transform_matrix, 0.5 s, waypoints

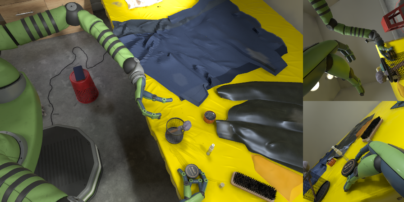R 722 -444 14, 34 90 -28, 94 -34 3, 40, tips 15 2 145, 15 80 144, 6 34 81. L 690 -216 184, 63 -77 -6, 75 63 -17, 84, tips 15 9 143, 23 -90 144, 7 -90 144. Camera 500 -628 889, 18 53 -83, 94 -33 -1
right matrix: 0.067 0.939 0.337 0.722 0.270 -0.342 0.900 -0.444 0.961 0.031 -0.276 0.014; gripper: 0.040; thumb: 0.015 0.002 0.145; index: 0.015 0.080 0.144; middle: 0.006 0.034 0.081
left matrix: -0.175 0.754 0.633 0.690 -0.062 0.633 -0.772 -0.216 -0.983 -0.174 -0.063 0.184; gripper: 0.084; thumb: 0.015 0.009 0.143; index: 0.023 -0.090 0.144; middle: 0.007 -0.090 0.144

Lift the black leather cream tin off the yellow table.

right matrix: 0.068 0.939 0.337 0.722 0.270 -0.342 0.900 -0.444 0.961 0.030 -0.277 0.013; gripper: 0.015; thumb: 0.017 0.045 0.147; index: 0.019 0.036 0.129; middle: 0.006 0.034 0.074
left matrix: -0.175 0.754 0.633 0.690 -0.063 0.633 -0.772 -0.216 -0.983 -0.175 -0.063 0.184; middle: 0.007 -0.091 0.144
